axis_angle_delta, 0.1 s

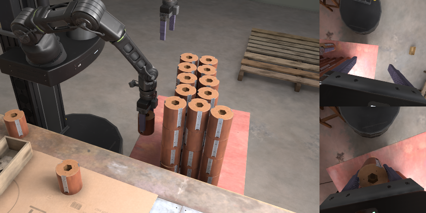R 504 -84 153, 0 0 -100, 0 100 0, 74. L 449 279 423, 0 0 -100, 0 100 0, 110. Camera 938 -1107 1101, -27 74 -61, 93 37 4

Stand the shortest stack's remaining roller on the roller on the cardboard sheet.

right position: 0.0 -0.2 0.4; rotation: 0.02 -0.95 -0.32 0.1; gripper: 6.5
left position: 0.0 0.0 0.0; rotation: 0.34 -0.94 -0.01 0.1
